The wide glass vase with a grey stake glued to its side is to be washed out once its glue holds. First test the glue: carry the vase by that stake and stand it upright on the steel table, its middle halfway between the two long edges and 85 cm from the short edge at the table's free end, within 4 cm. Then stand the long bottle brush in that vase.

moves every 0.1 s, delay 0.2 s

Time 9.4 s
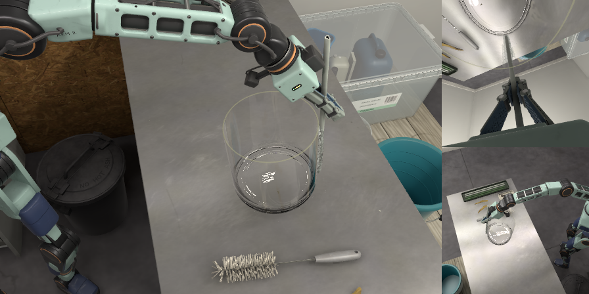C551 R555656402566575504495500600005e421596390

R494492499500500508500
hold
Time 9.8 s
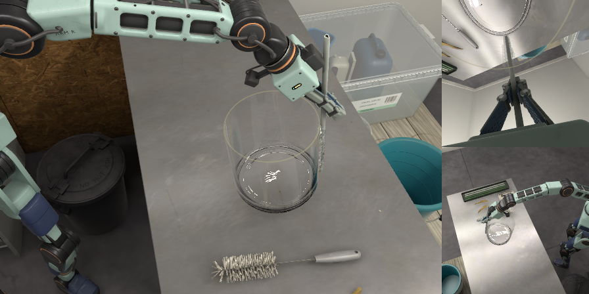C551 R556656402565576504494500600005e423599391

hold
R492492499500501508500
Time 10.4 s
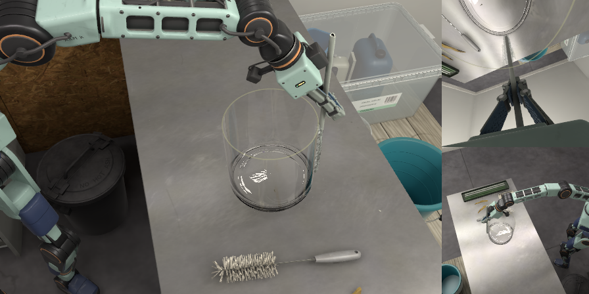C551 R556656402563578503495500600005e423600391

hold
hold
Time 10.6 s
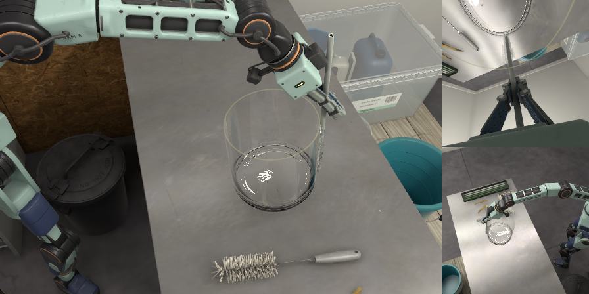C551 R555657402564577503495500600005e424601391

hold
hold
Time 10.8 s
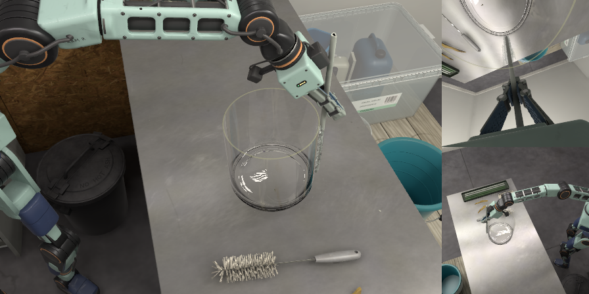C551 R556657402562578503495500600005e424602391

R492491500
R492495501500500507500
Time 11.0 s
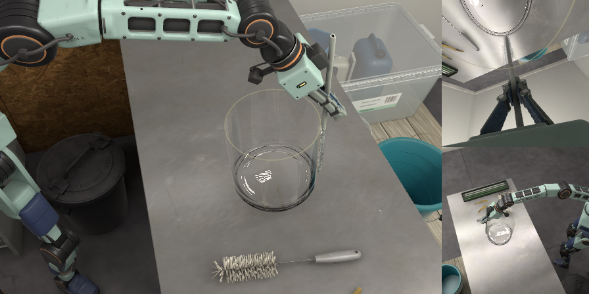C551 R556656402563577503495500600005e424601391

hold
hold
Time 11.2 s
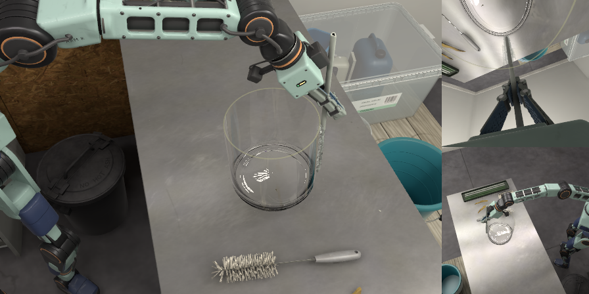C551 R556657402563578503495500600005e424602391

hold
hold
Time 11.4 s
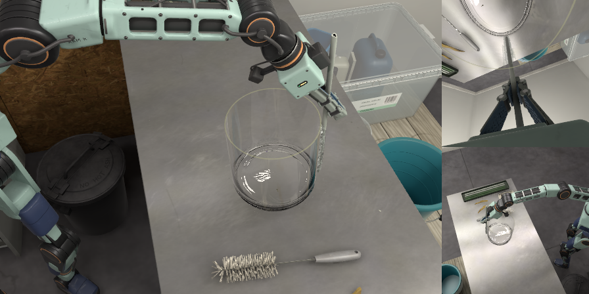C551 R556656402563577503495500600005e424602391

R491494500500500507500
hold
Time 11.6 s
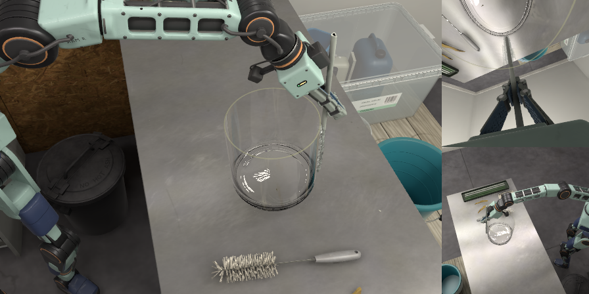C551 R556656402563578503495500600005e424602391

hold
hold
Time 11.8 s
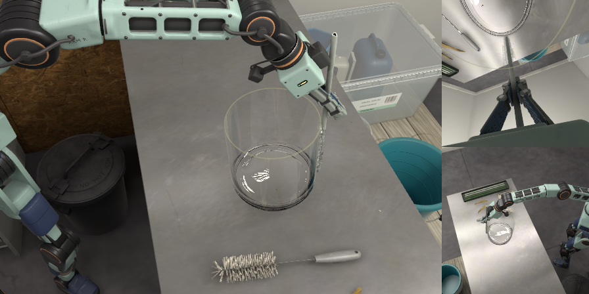C551 R557656402562578503495500600005e425603392

hold
hold
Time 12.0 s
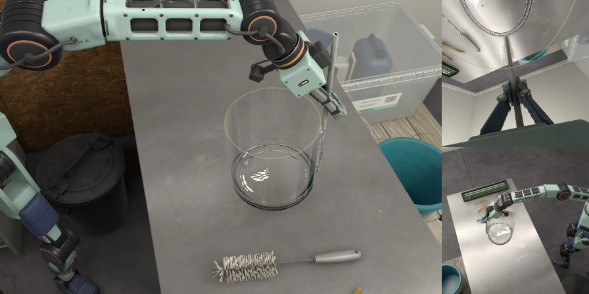C551 R557656402562578503495500600005e425603392

hold
R490493500
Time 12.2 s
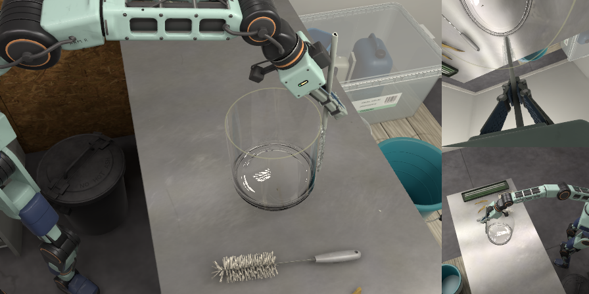C551 R556656402562578503495500600005e425603392

hold
R488494506
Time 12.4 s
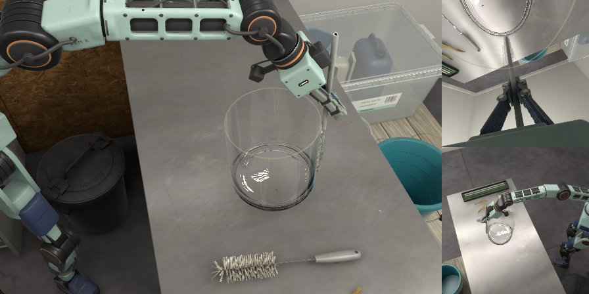C551 R556656402562578503495500600005e425604392

R485494514500499507500
R482494527501498507500
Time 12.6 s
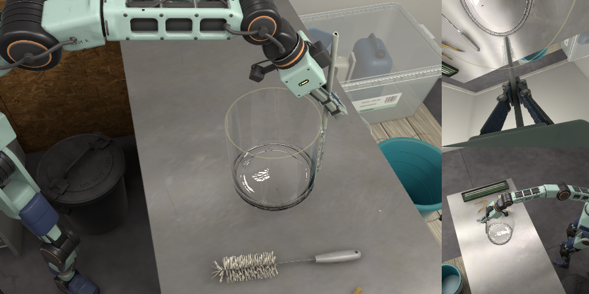C551 R557656403563578503495500600005e425603392

R484492537501497506500
R482494542500497507500
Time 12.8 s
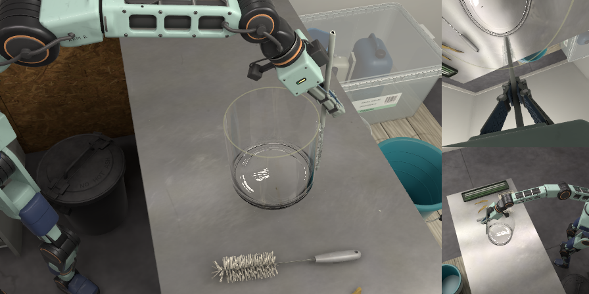C551 R555656406562579504494500600005e423600394

R481494543499496507500
R484490543499496506500
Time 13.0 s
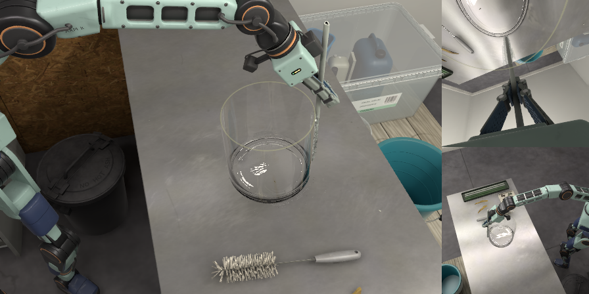C551 R553657415562578506491499600005e422598397

R482493543499496506500
R481495542499497507500
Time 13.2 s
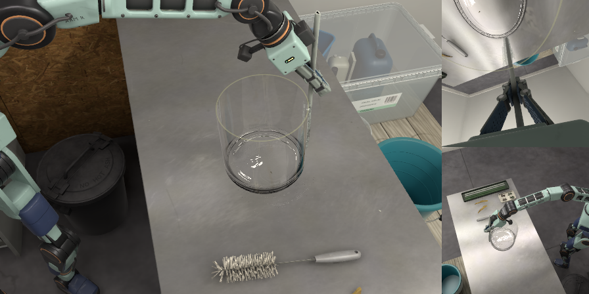C551 R551656425562578508488499599005e421597401

R482494543498496507500
R482493543498496507500
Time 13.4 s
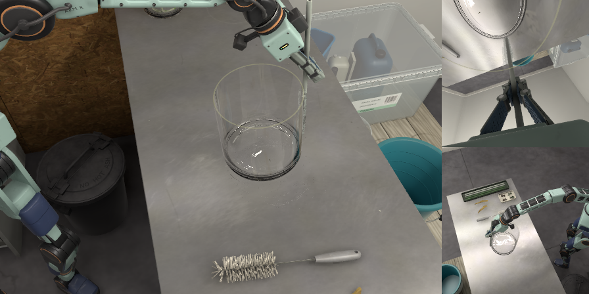C551 R548657434561578510485499599005e420596405

R482494542498496506500
R483493541499496505500
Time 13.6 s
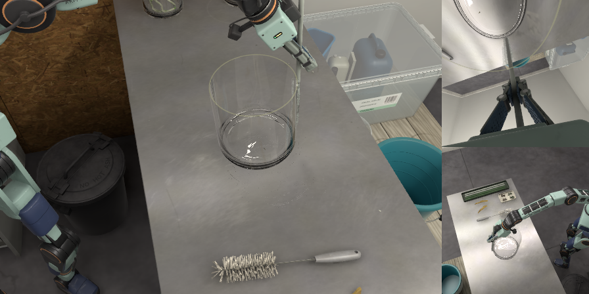C551 R546657444560579511483499598005e420597410

R483493541498496505500
R483496539498496507500
